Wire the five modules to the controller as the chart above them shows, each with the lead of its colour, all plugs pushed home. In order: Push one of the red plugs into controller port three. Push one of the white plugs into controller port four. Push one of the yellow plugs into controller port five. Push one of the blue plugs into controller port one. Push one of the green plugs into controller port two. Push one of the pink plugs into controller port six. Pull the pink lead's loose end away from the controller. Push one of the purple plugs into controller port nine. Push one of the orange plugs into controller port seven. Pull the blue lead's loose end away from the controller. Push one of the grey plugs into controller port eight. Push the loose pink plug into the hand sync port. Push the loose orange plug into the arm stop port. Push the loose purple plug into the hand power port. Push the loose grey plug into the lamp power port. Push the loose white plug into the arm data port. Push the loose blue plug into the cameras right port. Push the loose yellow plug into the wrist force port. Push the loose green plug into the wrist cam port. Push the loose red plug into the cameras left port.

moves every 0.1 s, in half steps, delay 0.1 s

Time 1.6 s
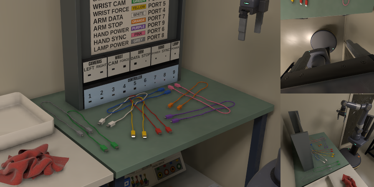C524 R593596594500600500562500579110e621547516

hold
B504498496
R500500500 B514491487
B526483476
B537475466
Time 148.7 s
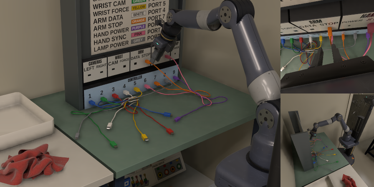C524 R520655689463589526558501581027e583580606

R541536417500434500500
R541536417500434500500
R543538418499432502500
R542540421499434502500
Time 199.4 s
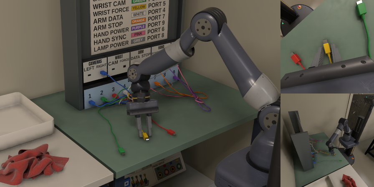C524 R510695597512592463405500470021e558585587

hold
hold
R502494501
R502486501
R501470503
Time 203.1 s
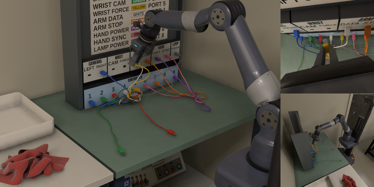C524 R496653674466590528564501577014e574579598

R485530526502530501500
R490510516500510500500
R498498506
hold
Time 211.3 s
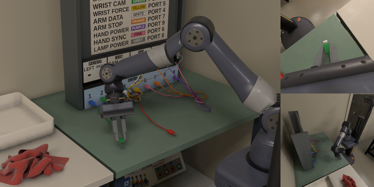C524 R488685573515589457406500466016e548590576

hold
hold
R502478532500526500500
R500458566500552500500
R500448580502562501500
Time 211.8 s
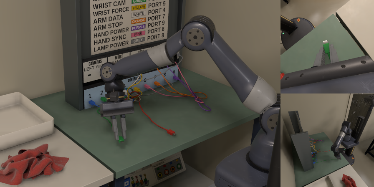C524 R488683575512589456404500473016e550589577

R499450576502562501500
R498450578500564500500
R500448580500564500500
R500450580502560501500
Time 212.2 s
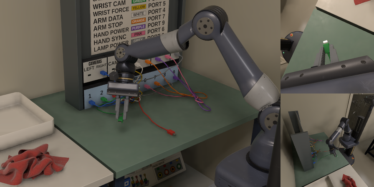C524 R487672592491589456402500521016e560582584

R502450581502562501500
R502450581500562500500
R502452581500560500500
R500450585502562501500
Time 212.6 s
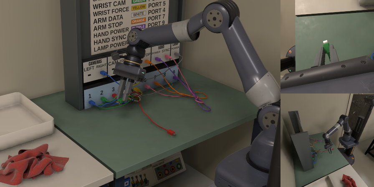C524 R487662610472589464422501562016e568577587

R503450584502562501500
R503450582500562500500
R505450584500564500500
R505452584500562500500
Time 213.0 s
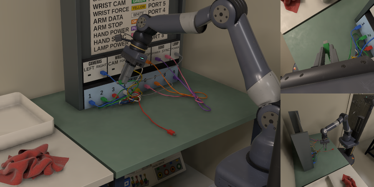C524 R487651629459589481459501591016e574575589

R505452584502562501500
R504460580502562501500
R501472577502562501500
R498494567500562500500
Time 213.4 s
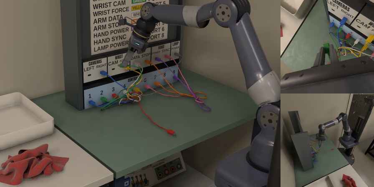C524 R487642647455589502505501600016e576574590

R492518559500562500500
R487544549500562500500
R483562543502562501500
R479570541502558501500
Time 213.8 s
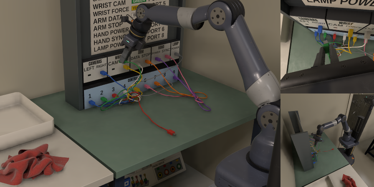C524 R486645660462590521550501587016e571578593

R478566539500552500500
R484540528500532500500
R491512514
R499498504
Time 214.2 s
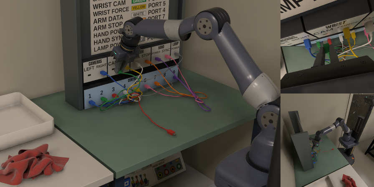C524 R481658669472590533577500564016e562587597

hold
hold
R499500508499502502500
R496500518
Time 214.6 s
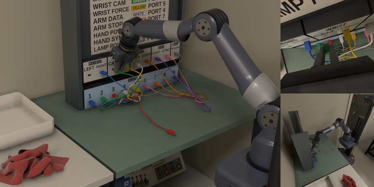C524 R480658669472590534578501563016e562588598

R496500518500502500500
R494498513
R492498512
R491498514
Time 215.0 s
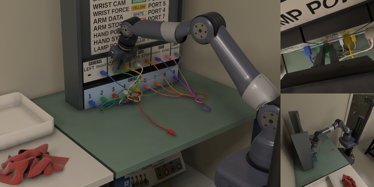C524 R479659673472590534578501562016e560591600

R490498516
R488498517
R491498514
hold
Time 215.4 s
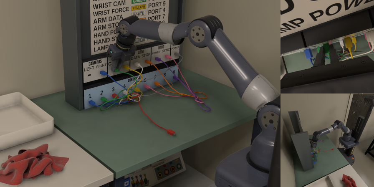C524 R478659674473591533578500562016e558595602

R499498504
R503500497
R505498498
R505498498
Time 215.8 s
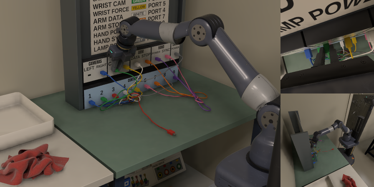C524 R478659674472590534578501562016e559593601

hold
hold
R503498499500500500515
R502498501500500500511
hold
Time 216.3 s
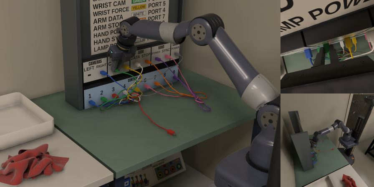C524 R478659674472590534578501562020e559593601

hold
hold
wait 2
R513468486500498500500
R524444472500492500504
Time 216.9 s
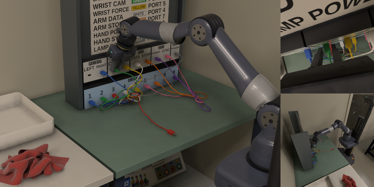C524 R478659674472590534578501562027e559593601

R528460461499472502500
R530496455500450500500
R533514454502438501500
R531518454501438503504
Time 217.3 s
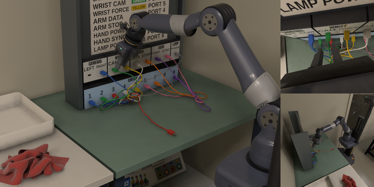C524 R484653665463589526559501581027e567583596

R533518454499438502500
R532518452500436500497
R533518452500436500500
R534520450500436500500
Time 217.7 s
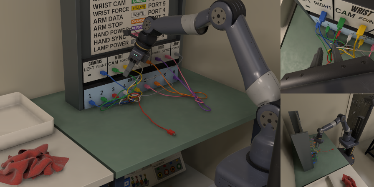C524 R490657655454589507516500599028e574578595

R535518453499438502500
R535520453499436502500
R537520454499436502500
R538522452498436499500
